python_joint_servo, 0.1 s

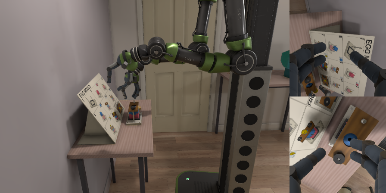R joints -25 0 92 13 -46 155, 518 -10 963, 16 1 -99, -72 -68 -13, 40, tips 0 -29 145, 12 28 147, -12 28 147. L joints 9 -20 127 15 -35 163, 508 269 1124, 55 4 -83, 83 -3 55, 39, tips 0 29 146, 12 -27 147, -12 -27 147. Torso joints 829. Camera 243 1057 1362, 16 -92 -35, -99 -16 -4
right.servo_j([-0.429, 0.007, 1.611, 0.223, -0.810, 2.698])
right.gripper.move(0.040)
right.move_thumb(0.000, -0.029, 0.145)
right.move_index(0.012, 0.028, 0.147)
right.move_middle(-0.012, 0.028, 0.147)
left.servo_j([0.164, -0.343, 2.218, 0.257, -0.609, 2.838])
left.gripper.move(0.039)
left.move_thumb(0.000, 0.029, 0.146)
left.move_index(0.012, -0.027, 0.147)
left.move_middle(-0.012, -0.027, 0.147)
torso.move(0.829)

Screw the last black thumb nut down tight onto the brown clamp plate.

right.servo_j([-0.243, -0.049, 1.693, 0.527, -0.751, 2.171])
right.move_thumb(0.000, -0.029, 0.146)
left.servo_j([0.164, -0.342, 2.217, 0.256, -0.609, 2.839])
left.move_index(0.012, -0.028, 0.147)
left.move_middle(-0.012, -0.028, 0.147)
